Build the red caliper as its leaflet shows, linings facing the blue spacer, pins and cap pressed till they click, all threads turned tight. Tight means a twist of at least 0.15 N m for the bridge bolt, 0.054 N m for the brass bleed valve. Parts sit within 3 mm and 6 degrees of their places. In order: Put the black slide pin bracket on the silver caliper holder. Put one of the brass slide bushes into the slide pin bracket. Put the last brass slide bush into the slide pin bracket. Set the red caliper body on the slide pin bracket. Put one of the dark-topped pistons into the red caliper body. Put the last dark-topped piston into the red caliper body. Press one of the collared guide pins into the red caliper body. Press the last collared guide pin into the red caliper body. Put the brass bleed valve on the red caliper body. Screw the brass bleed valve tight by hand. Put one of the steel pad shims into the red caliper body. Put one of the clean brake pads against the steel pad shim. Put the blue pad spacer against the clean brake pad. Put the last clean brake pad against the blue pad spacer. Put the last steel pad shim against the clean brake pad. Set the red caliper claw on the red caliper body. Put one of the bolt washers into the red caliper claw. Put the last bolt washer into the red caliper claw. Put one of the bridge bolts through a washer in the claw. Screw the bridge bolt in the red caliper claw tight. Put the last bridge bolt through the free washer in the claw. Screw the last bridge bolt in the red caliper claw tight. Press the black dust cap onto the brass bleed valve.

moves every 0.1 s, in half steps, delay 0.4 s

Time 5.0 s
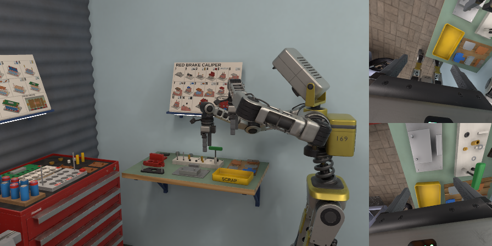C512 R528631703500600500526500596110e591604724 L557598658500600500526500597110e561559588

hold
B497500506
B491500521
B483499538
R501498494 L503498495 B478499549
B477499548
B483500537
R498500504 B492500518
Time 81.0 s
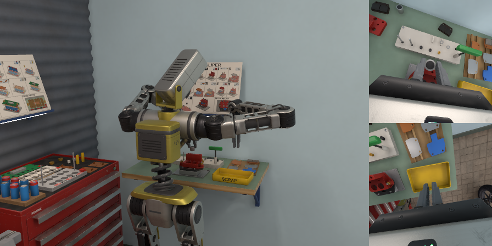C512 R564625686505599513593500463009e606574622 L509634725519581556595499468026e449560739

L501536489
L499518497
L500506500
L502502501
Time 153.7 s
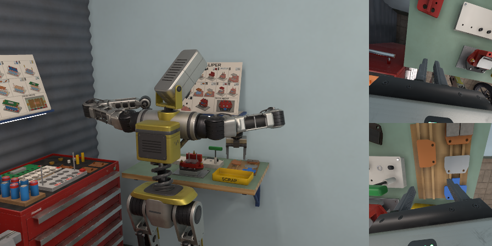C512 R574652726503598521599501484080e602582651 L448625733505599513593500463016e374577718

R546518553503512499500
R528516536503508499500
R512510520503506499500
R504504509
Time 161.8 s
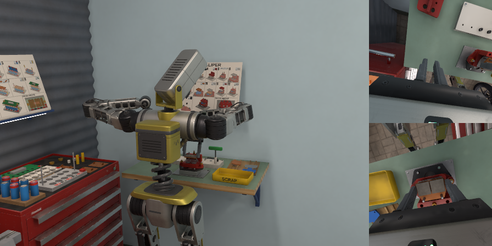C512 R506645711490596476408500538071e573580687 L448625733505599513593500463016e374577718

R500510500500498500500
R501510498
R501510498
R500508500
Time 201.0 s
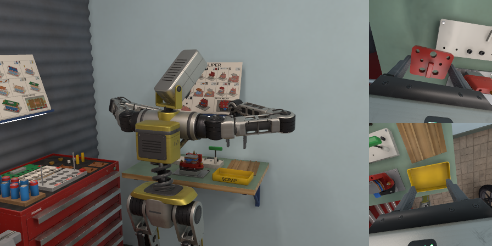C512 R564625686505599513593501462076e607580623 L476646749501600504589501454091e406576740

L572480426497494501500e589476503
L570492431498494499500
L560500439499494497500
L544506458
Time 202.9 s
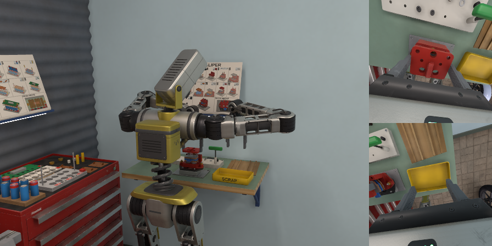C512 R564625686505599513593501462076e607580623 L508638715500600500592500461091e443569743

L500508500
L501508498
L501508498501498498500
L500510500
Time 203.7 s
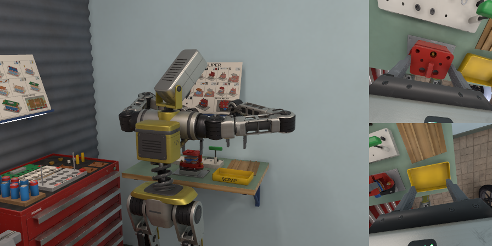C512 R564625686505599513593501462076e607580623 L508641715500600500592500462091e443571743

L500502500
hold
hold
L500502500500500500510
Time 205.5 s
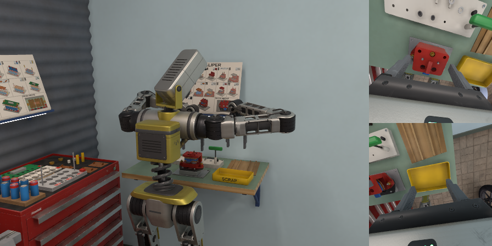C512 R564625686505599513593501462076e607580623 L509636719501600503594500467096e443569743

L548546574520486497460
L555556553507504499460
L553560531496516500469
L542552516488520500500
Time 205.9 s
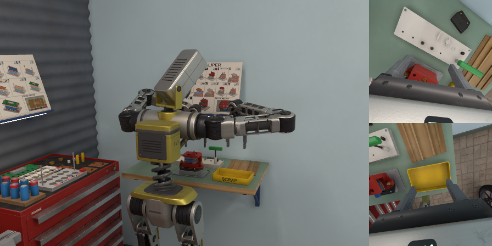C512 R564625686505599513593501462076e607580623 L515638741500596527600500498093e448567741

L528538506489516499500
L515524501494510499500
L507512499
L503504499500502500500
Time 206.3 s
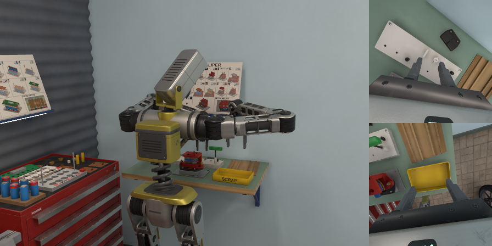C512 R564625686505599513593501462076e607580623 L526649751501595530600500494025e457576740

hold
hold
hold
L500510504
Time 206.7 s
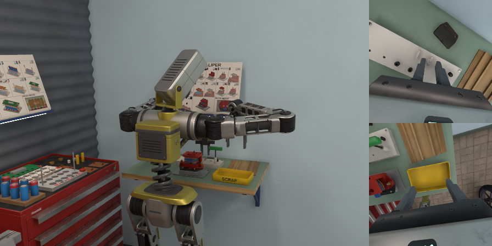C512 R564625686505599513593501462076e607580623 L529653752503597526599500488025e458579740

L501520507
L502526508
L502524505
L501514503
L501506503
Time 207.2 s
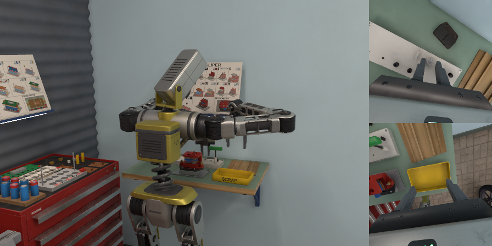C512 R564625686505599513593501462076e607580623 L529656753503597526599500488025e458580740

hold
hold
L498500499500500500497
L498500499500500500496
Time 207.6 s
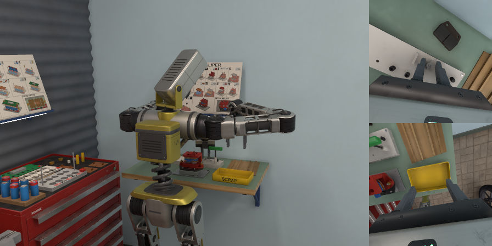C512 R564625686505599513593501462076e607580623 L529659754503597526599500488025e459582740

L500500500500500500497
hold
L500500500500500500497
hold
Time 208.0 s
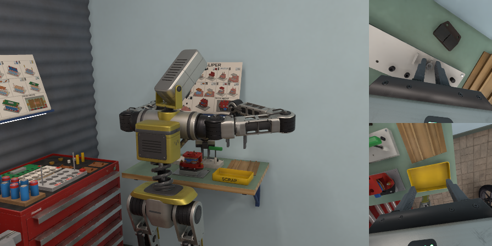C512 R564625686505599513593501462076e607580623 L529659753503597526599500488021e459582740

L500500500500500500497
hold
L500500500500500500497
hold
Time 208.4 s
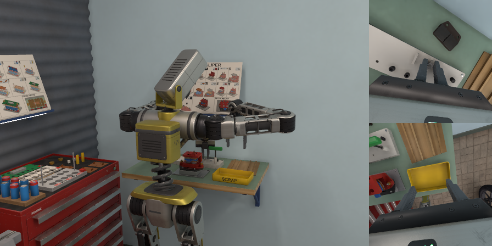C512 R564625686505599513593501462076e607580623 L529659754503597526599500488016e459582740

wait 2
L500486500
L497472496
L485462485505500498500
L472456471508500498500
L459446455507506499500
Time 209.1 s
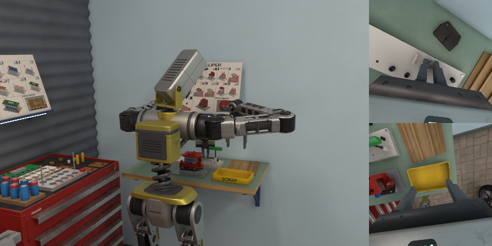C512 R564625686505599513593501462076e607580623 L529659754503597526599500488014e459582740

L449440443506516501500e450442504
L441444433502530501500e442444502
L437452427495536502500e432458504
L438466430491530504500
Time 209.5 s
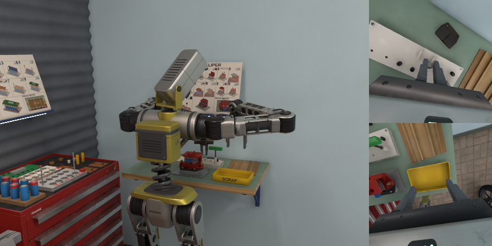C512 R564625686505599513593501462076e607580623 L525650749504595530599499488014e453574741

L442480439491520504500
L457496454494508503500
L472506471
L486506488
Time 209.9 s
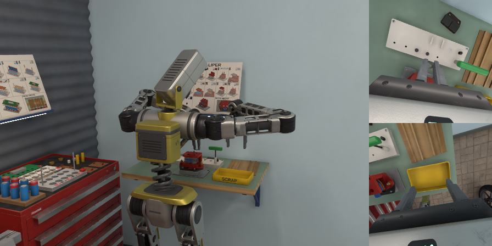C512 R564625686505599513593501462076e607580623 L514640737510595529595499470014e443566742

hold
L498502499
hold
hold
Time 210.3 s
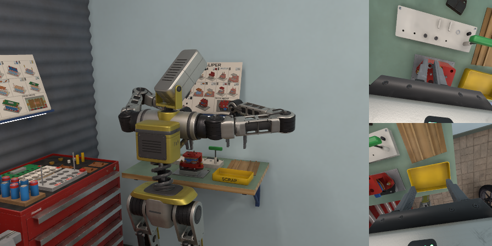C512 R564625686505599513593501462076e607580623 L504638727510596524592500462014e436564742

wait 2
L501502498
L499506497
L499510497
L499510497
L499508497
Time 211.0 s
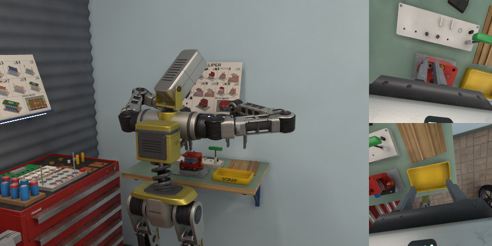C512 R564625686505599513593501462076e607580623 L504638726510597524593500462014e436564742

hold
hold
L500500500
hold
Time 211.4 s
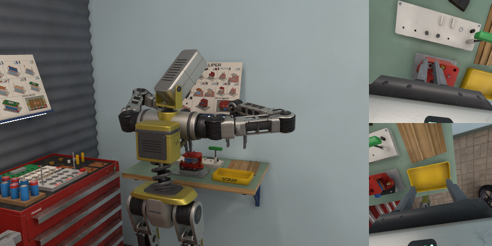C512 R564625686505599513593501462076e607580623 L504640726510596524592500462014e436565743

hold
hold
L500500500500500500505
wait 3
L502496501
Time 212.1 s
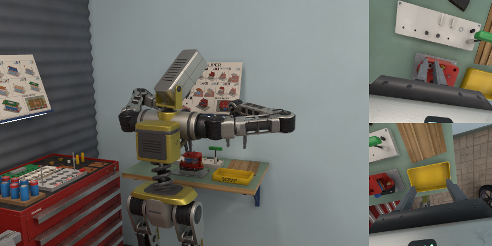C512 R564625686505599513593501462076e607580623 L504640726510597524592500462016e436565743

L503484504500498500500
L509480512497490501500
L520492527492474502500
L530510532484458505500
L533524527477444504500
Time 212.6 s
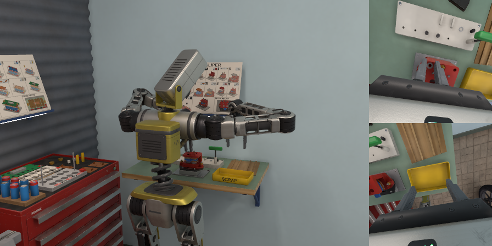C512 R564625686505599513593501462076e607580623 L504640726510597524592500462019e436565742

L532534517474434502506
L530540507471430498500
L529540502472432494500
L528538499472432489500
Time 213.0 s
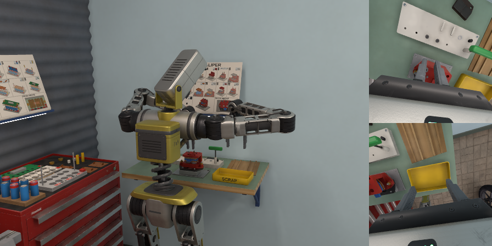C512 R564625686505599513593501462076e607580623 L509639731503598517599500484019e441567743

L530534500472432485500e490534506
L533532502472434480500
L536528508472436476500
L540522519472438471500
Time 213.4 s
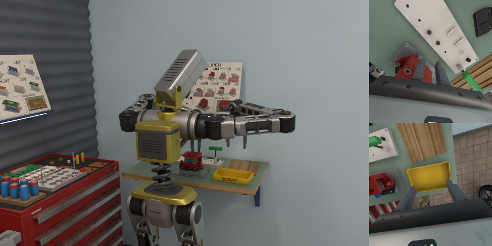C512 R564625686505599513593501462076e607580623 L515647733501600497594500534025e444577744

L546512532474442468500
L551504548477450463500
L547498555482464465500
L533498548488480475500
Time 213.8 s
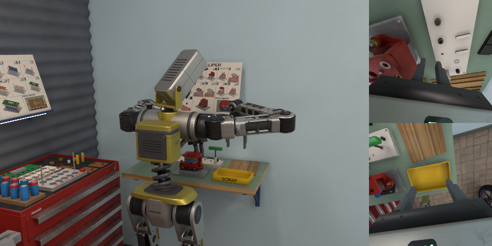C512 R564625686505599513593501462076e607580623 L521653733518597482571500570025e441583745

L522500530494492485500
L510500515499498493500
hold
L500500500
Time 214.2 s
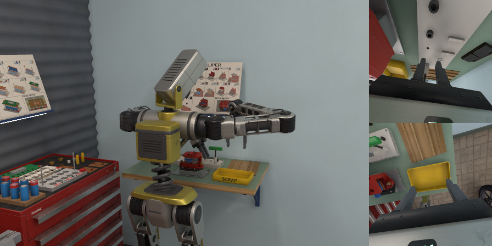C512 R564625686505599513593501462076e607580623 L532654744550584478539501592025e435594745

hold
L500500500500500500500
hold
hold
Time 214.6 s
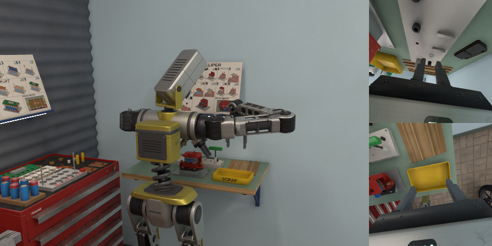C512 R564625686505599513593501462076e607580623 L534654746554581478538500593025e435595745

L505508498
L511516497
L512520495
L511518497
L511516497
L511514497
L506510497
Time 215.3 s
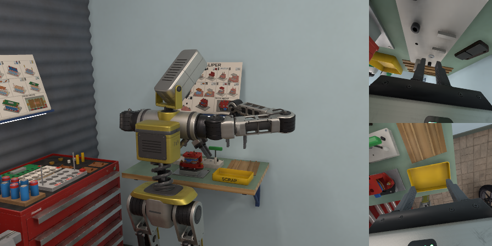C512 R564625686505599513593501462076e607580623 L535656746554581478538500593025e436596745

hold
hold
L501502498500500500497
hold
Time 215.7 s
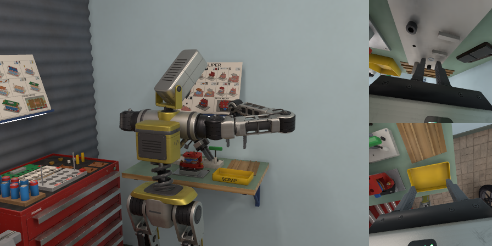C512 R564625686505599513593501462076e607580623 L537659745554581478538500593025e439598744

L500502500500500500497
hold
L502502501500500500497
hold
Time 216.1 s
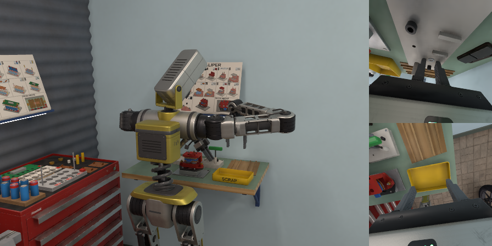C512 R564625686505599513593501462076e607580623 L538660745555581478537500593022e439598744

L502502501500500500497
hold
L500502500500500500497
hold
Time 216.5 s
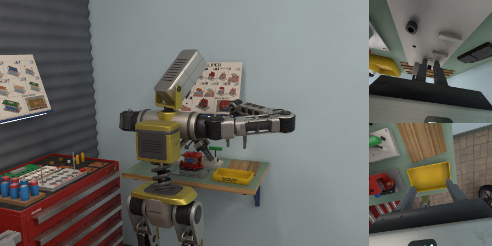C512 R564625686505599513593501462076e607580623 L538660745555581478538500593017e439598744

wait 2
L498488499
L496476495
L485466485500502500500
L470466472502506501500
L453458456502510501500
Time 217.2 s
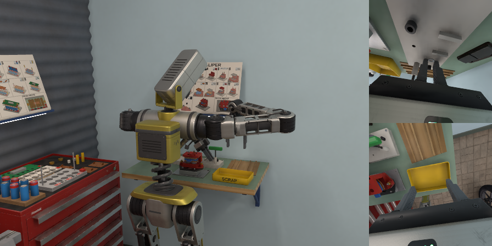C512 R564625686505599513593501462076e607580623 L538660745555581478537500593014e439598744

L446446445500514500500e443458503
L448432437498518499500e452456501
L457428433498520499500e460466499
L469442428498522499500e476480498
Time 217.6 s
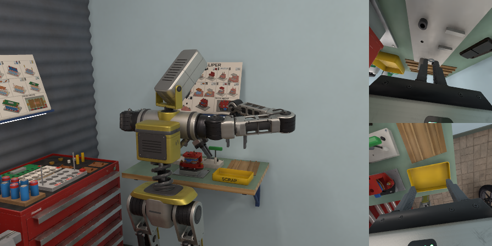C512 R564625686505599513593501462076e607580623 L533653741554581477540499592014e432593745

L480464428497522501500e489486499
L489488444497516501500e504492500
L494504465500510500500
L496508482
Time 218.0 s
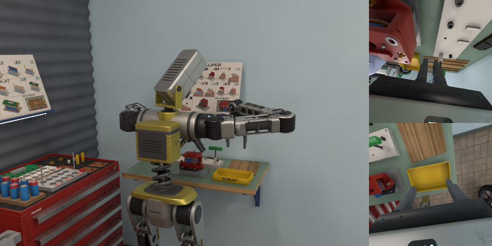C512 R564625686505599513593501462076e607580623 L523639728551581470551499586014e423586745

hold
hold
hold
hold
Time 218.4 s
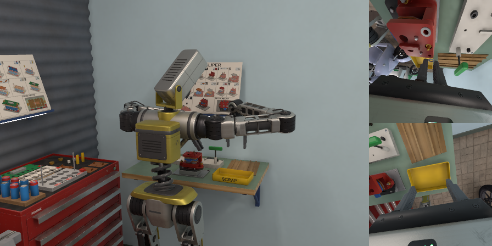C512 R564625686505599513593501462076e607580623 L520637717548581465560499580014e423585745

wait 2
L500504500
L499508502
L497510501
L496510503
L497508501
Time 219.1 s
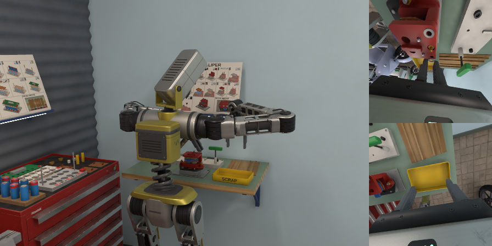C512 R564625686505599513593501462076e607580623 L520637717548581465560500580014e423585745

hold
L500504500499500502500
hold
hold
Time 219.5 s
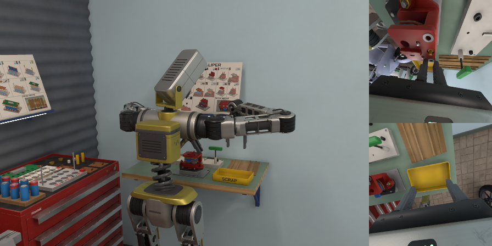C512 R564625686505599513593501462076e607580623 L520639717548581465560499580014e422586745

hold
L500500500
hold
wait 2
L500500500500500500505
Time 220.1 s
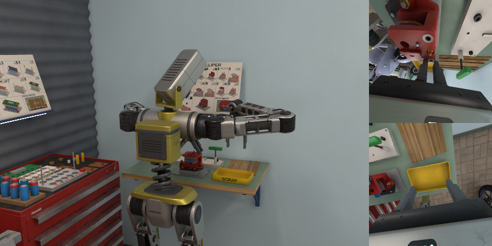C512 R564625686505599513593501462076e607580623 L520639717547581465560500580014e423586745

hold
R500500500500500500460
R493500510500500500460 L497492501500502500500
R483500523500500500460 L493480501502504501500
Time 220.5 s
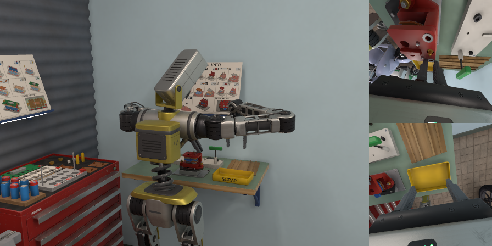C512 R564625686505599513593501462076e607580623 L520639717547581465560500580014e423586745

R468506542500500500483 L470472504504514505500
R454514559500498500500 L442474507509528512500
R439522569 L413476514516542516500
R430526574497500501500 L392480519523552520500
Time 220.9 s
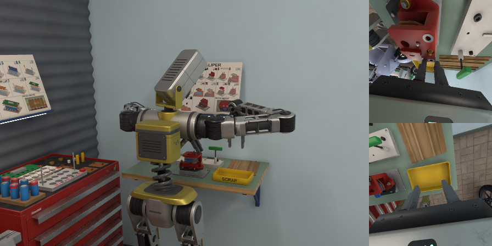C512 R563625687505599513593501462034e607579627 L519638717547581464561500580019e422585745

R426528573e462496611 L381482522531560522500
R422528572496500503500 L378484523536562522500
R421528569496500503500 L379484525538562518500e443466478
R421530566495502502500 L383482527541564513500e436472472
